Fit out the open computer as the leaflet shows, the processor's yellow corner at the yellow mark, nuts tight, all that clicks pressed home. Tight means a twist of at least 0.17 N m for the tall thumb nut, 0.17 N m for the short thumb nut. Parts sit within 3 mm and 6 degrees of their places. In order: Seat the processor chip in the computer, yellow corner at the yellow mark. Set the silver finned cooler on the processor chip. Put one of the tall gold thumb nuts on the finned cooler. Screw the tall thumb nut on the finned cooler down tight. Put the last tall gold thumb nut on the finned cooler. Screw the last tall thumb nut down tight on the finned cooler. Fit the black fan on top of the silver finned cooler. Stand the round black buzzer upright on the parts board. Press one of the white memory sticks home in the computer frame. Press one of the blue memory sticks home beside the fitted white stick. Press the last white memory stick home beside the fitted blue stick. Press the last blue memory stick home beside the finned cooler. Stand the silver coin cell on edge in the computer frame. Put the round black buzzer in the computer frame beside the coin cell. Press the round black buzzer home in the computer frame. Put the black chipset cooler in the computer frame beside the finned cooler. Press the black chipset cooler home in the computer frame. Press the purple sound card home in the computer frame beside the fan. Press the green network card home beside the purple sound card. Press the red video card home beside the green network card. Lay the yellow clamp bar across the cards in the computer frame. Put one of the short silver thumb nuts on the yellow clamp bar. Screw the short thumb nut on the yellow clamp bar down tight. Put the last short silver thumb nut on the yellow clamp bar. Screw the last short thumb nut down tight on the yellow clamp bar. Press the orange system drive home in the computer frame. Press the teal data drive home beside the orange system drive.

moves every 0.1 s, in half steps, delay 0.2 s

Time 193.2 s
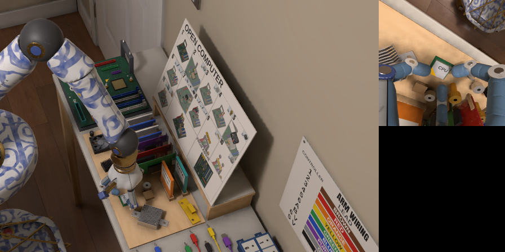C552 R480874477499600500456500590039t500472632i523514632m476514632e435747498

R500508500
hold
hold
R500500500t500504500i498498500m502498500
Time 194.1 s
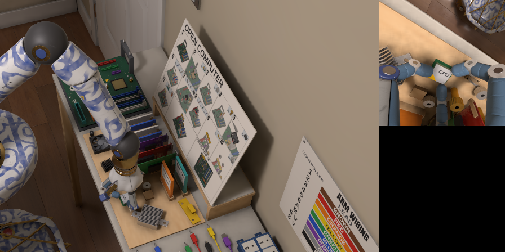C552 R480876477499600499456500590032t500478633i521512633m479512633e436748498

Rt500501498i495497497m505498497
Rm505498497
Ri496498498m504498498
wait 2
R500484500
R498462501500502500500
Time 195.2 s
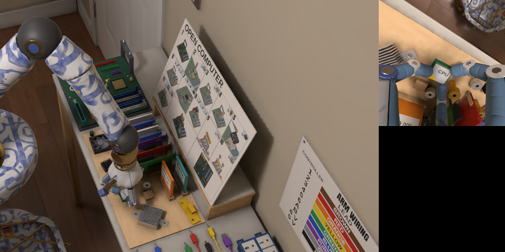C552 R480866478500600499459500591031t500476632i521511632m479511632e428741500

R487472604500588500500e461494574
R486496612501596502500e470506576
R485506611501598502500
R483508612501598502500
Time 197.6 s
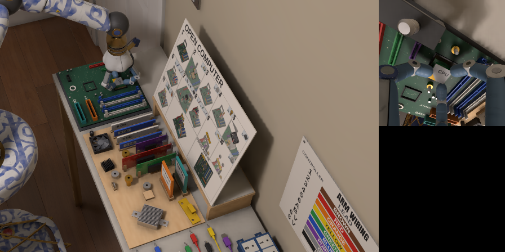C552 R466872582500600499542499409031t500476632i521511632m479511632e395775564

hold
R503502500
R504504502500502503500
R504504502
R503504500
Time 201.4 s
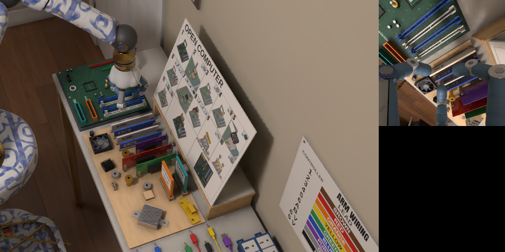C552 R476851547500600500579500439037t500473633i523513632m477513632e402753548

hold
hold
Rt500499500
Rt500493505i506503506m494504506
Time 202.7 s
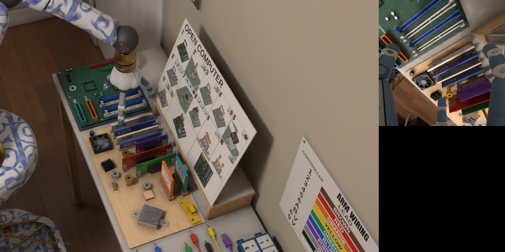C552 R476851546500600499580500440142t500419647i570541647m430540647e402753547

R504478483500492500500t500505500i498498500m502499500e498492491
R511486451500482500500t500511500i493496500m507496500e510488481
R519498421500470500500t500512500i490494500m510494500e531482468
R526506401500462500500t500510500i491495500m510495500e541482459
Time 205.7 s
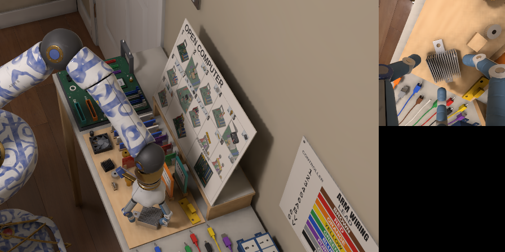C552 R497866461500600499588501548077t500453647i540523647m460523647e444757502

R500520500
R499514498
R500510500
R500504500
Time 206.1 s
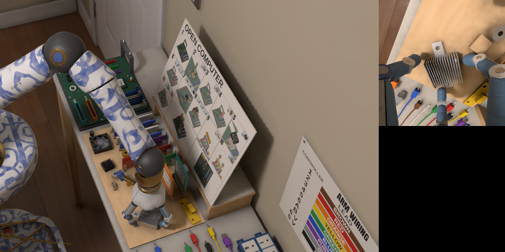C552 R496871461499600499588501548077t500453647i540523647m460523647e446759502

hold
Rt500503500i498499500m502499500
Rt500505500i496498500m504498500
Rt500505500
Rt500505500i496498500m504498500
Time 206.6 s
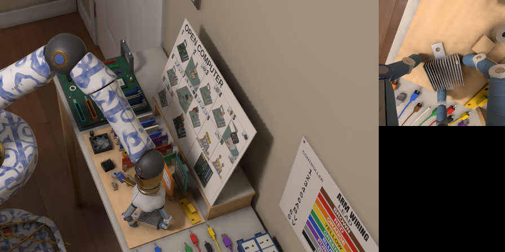C552 R496872461499600499588501548075t500455647i540523647m461523647e446760501

Rt500505500i496498500m504497500
Rt500502500i498499500m503498500
Rt500507498i491495498m510494498
Rt500513496i484491495m517490495
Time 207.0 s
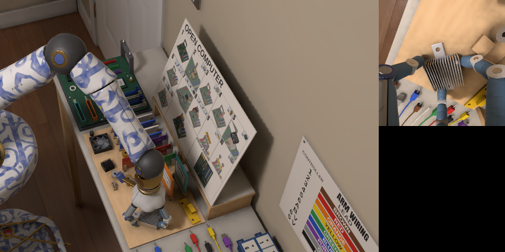C552 R496872461500600499588501548065t500460647i535520647m465520647e446760501

Rt500516495i481489493m520488493
Ri482489494
Rt500515496
hold
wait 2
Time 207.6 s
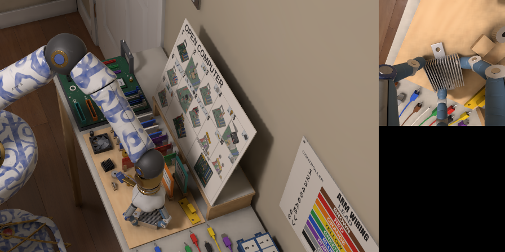C552 R496872461499600499588501548062t500462646i533519646m466520646e446760501

hold
hold
R501498502
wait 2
Ri483490495m518487494
R499496498
R500482500
R500460500
R500430500e472468508
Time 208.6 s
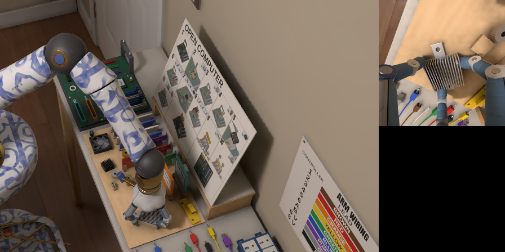C552 R497871461499600499588501548062t500462646i533519646m466520646e445759502

R500402503e462458511
R497390515500496500500e454452514
R493398535500494500500e449452518
R484428567501490502500e445460529
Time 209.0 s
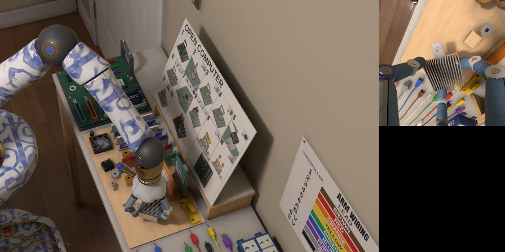C552 R497855462500600499588500548062t500462646i533519646m466520646e437750504

R476462595501484502500e446466539
R471490610501480502500
R471506613500480500500
R469512614500480500500
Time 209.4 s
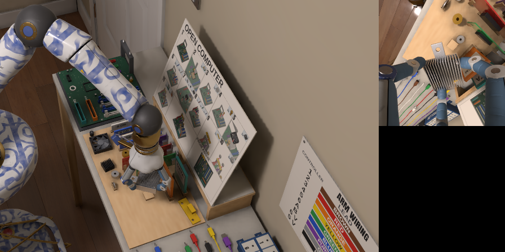C552 R493842477501600500583500556062t500462646i533519646m466520646e426742511

R469512614500480503500
R471510613501482502500e467496539
R471512613501482502500e467500539
R471512613501480502500m518486493e469502535
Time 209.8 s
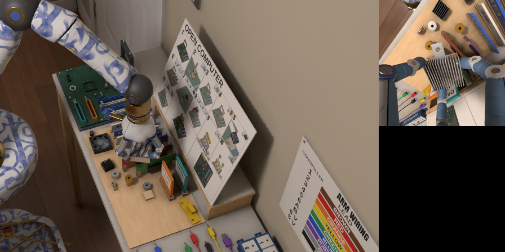C552 R487844502500600499574501567062t500462646i533519646m466520646e417740519

R471510613501480502500e473504534
R471510613500480500500e475504535
R471512613500480500500e476508537
R471512610503480500500e479512537
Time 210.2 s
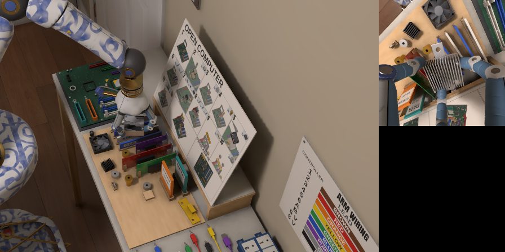C552 R480847526500600499564501577062t500461646i533519646m466519646e411741527

R471512613503482500500e480514535
R471510613500482500500e483518538
R471510613500480500500i484489495e483522538
R469512611503480500500e486524539
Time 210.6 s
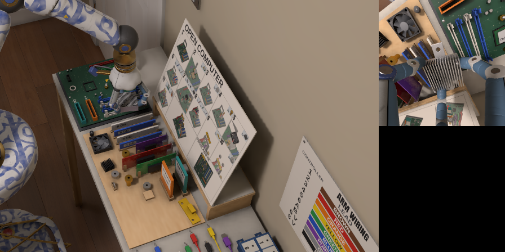C552 R474850550500600499552501585062t500461646i533519646m466519646e407744535

R471514610503482500500e490528540
R475528596502484499500e496534541
R479542576502486499500e501538538
R488546545e505532527
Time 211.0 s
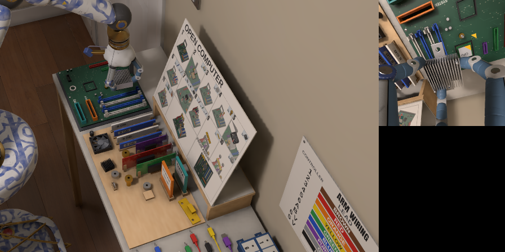C552 R468853574500600499540501592062t500461646i533519646m466519646e405751544

R494540518503496500500
R500526503
R502512499
R500504500
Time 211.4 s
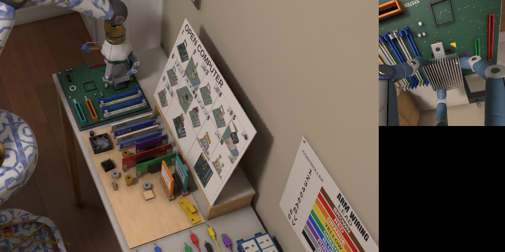C552 R466862582500600500534500594062t500461646i533519646m466519646e406756548

hold
hold
hold
R502504496499500498500
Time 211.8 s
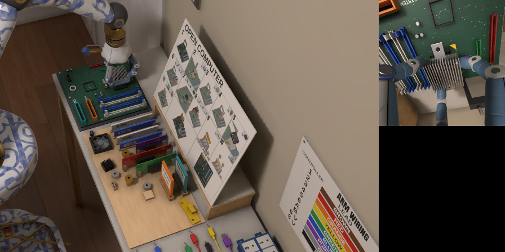C552 R466863582500600500534500594062t500461646i533519646m466519646e406756549

R503512495
R502516496497502500500
R500518497
R499516498i485488495
R500510500
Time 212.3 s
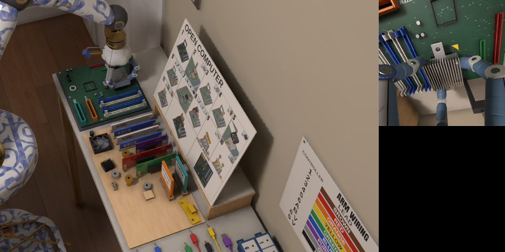C552 R466866581501600498535501594062t500461646i533519646m466519646e407758550

R500504500
hold
hold
R500500500t500512497i488492497m513489496
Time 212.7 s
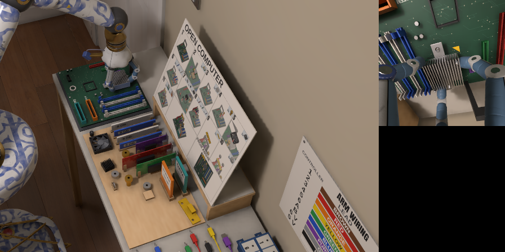C552 R466868581500600498535501594062t500461646i533518646m466519646e407758550

R500498500t500504499i496497499m504496499
Rt500499500i501500500m499500500
Rt500499500i501501500m499501500
Rt500499500i502501500m499501500
Rt500498500i502501500m498501500
Rt500498500i502501500
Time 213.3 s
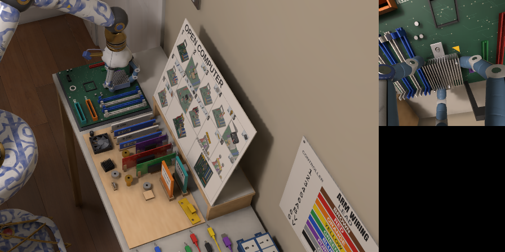C552 R466867582500600498535501594066t500459646i535519646m464520646e407758550

hold
Rm499501500
Ri501501500
Ri501501501
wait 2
R500484500
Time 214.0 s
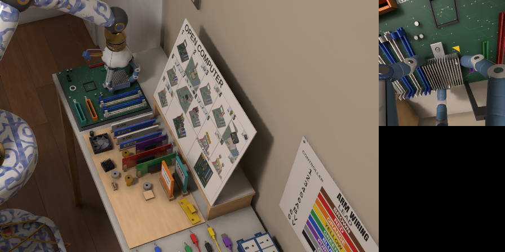C552 R466867582501600498535501594071t500457646i538521646m463521646e407758550

R502466499i500501500
R500436494t500499500
R502416487t500502500i497499500m502499500
R506414461t500508500i493496500m507496500e481454463
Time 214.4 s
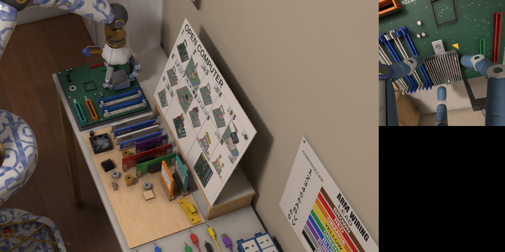C552 R466860581501600499535501594071t500457646i538522647m463521646e405755547

R511430433500498500500t500511500i490494500m510494500e486454456
R515458410498496501500t500511500i490494500m510494500e496458453
R519484396498496501500t500511500i490494500m510494500e508466454
R519498394t500511500i490494500m510494500e512472455
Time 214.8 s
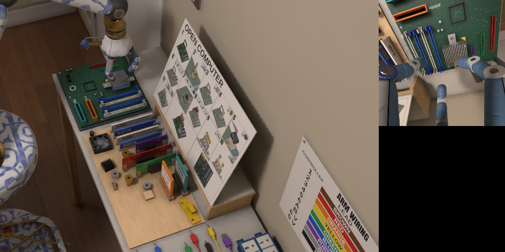C552 R468846568501600499534501594052t500466646i529517647m471517646e403745538

R519502391500498500500t500504499i494496498m505497498e513476457
R519502391498496501500t500515494i480488490m519489491
R518502392t500503500i498498500m502499500
R518500392500498500500t500508498i491495497m509495497
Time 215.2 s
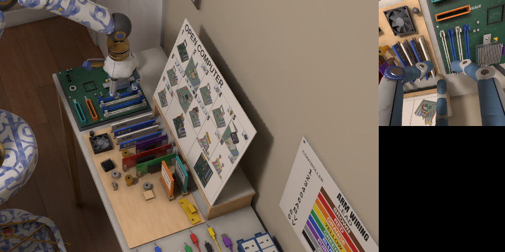C552 R472846545500600500532500595028t500477645i518510644m481511644e406739528

R518500392500498500500t500516493i482490489m519489489
R518502392498496501500t500499501i500500501m500500501
R518502392t500492504i510506505m491505505e521496469
R518502392499498498500t500488506e522498470
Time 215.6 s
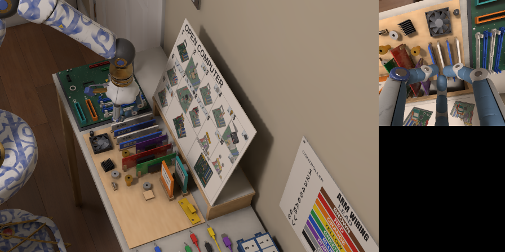C552 R476846522500600500530500596000t500490641i506503639m494503639e410736519

R519504394499496498500e526502469
R519516399
R517528409500498500500
R512546431
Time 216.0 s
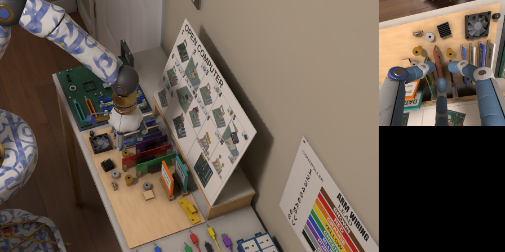C552 R480848500500600500527500596027t500478647i519511646m482510646e415736512

R506558455
R503552479
R500536494
R500522500
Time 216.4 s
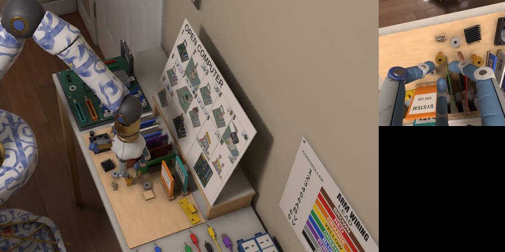C552 R482858489500600500527500596028t500478647i519511646m481510646e425741509

R500512500
hold
hold
hold
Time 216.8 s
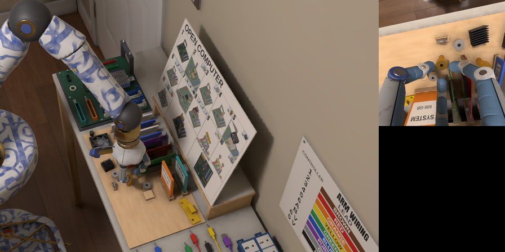C552 R482862489500600500527500596028t500478647i519511646m481510646e426742509

R500512500498498501500
R500522500
R500526500
R497522500
R498516501
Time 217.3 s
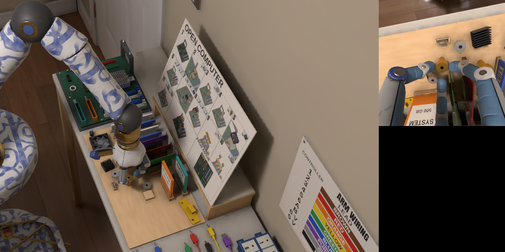C552 R482865489499600499526501597028t500478647i519511646m481510646e429744510

R500508500
hold
hold
R500500500t500504499i498499500m502499500
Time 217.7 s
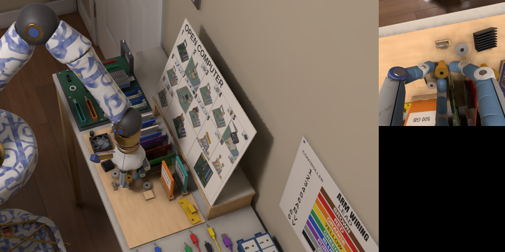C552 R481868489499600500526501597028t500478647i519511646m481510646e430745510

Rt500506499i496498500m504498500
Rt500505500
Rt500504500i496498500m504498500
Rt500499500i496497500m504498500
Rt500507496i491494495m509495495
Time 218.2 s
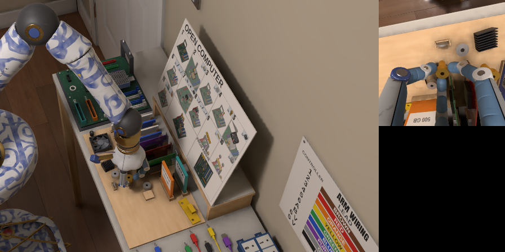C552 R481868489499600500526501597021t500483647i516510647m484509646e430745510

Rt500515492i481489488m518490488
Rt500522488i475486482m525486482
Rt500520489m524487484
hold
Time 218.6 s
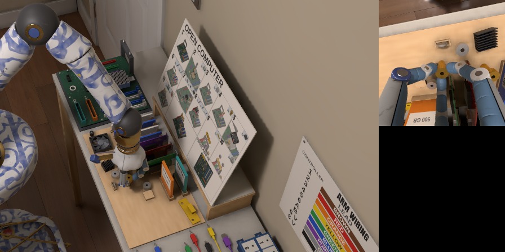C552 R481868489499600500526501597017t500484646i515508646m486507645e430745510

hold
R500484500e491494505
R498462501500498500500e478484506
R498432507500494500500e459470501
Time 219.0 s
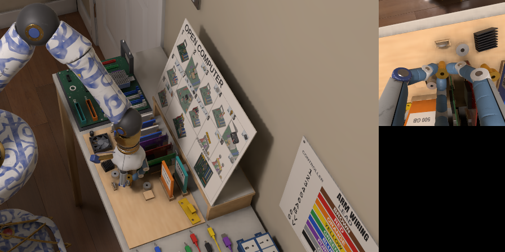C552 R481868489499600500526501597016t500485645i514508646m486507645e429745510

R494414518500486500500e445462497
R488418547500462500500
R480438578500438500500
R473468597498420501500
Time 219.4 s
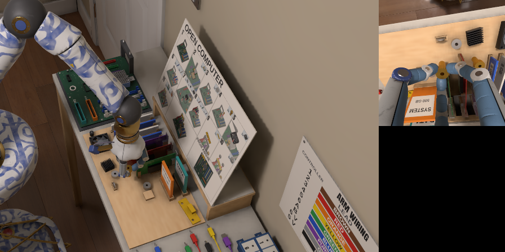C552 R481853492500600500518500598016t500485645i514508646m486507645e418737510

R471490607498412501500
R471500610501410502500
R469502608501412502500
R468504610501412502500e487502522
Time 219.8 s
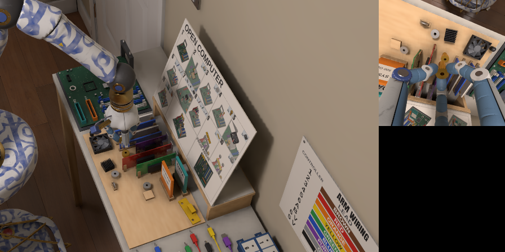C552 R475847513500600499460501592016t500485645i514508646m486507645e411734511

R469504608503412500500e490504525
R469504608503410500500
R469502608502412499500
R469502608502412499500
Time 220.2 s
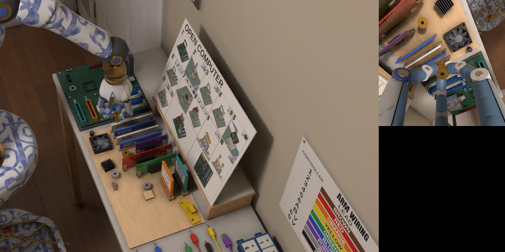C552 R469848536500600499412500547016t500485645i514508646m486507645e409734516

R469502608503412500500
R471504610501412502500
R473508606502414499500
R474524592502424499500
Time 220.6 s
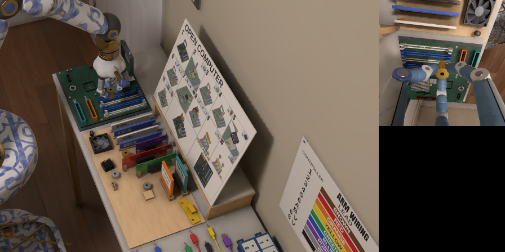C552 R462849559500600499401500483016t500485645i514508646m486507645e410738522

R479538571503442500500e531530526
R488542542503466500500e536526511
R497536515503486500500e531518502
R500524503e521512497
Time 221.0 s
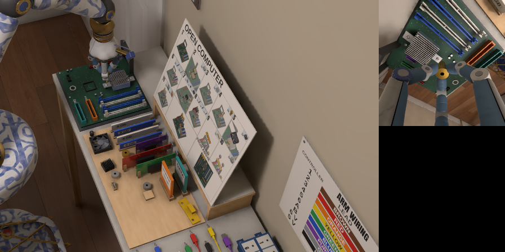C552 R457855578500600499422500437016t500485645i514508646m486507645e416744528

R500514500e515506495
hold
Ri477485484m523488485
hold
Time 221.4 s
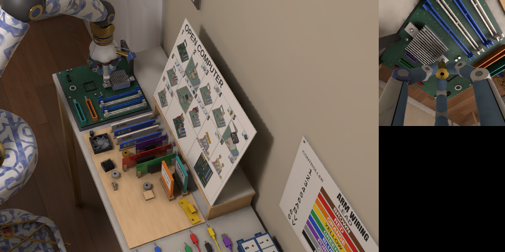C552 R457859579500600500424500435016t500485645i514508646m486507645e419745528

hold
R502502499499500498500
R503506500495500497500e504508505
R501510502e510510502
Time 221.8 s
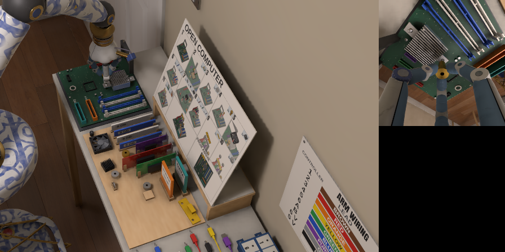C552 R457859578500600500424500435016t500485645i514508646m486507645e419745528

R500512500e511508501
R499510498
R500506500
R500502500
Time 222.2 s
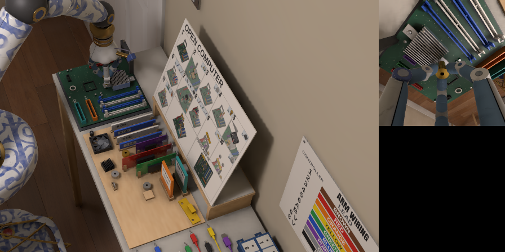C552 R457862579501600498424500435016t500485645i514508646m486507645e421747528

hold
hold
R502502499501524502500t500527483i467480472m532481474
R502502499504552502500t500530479i464478466m535480469
R502502499503580500500t500531479i463479466m535479468
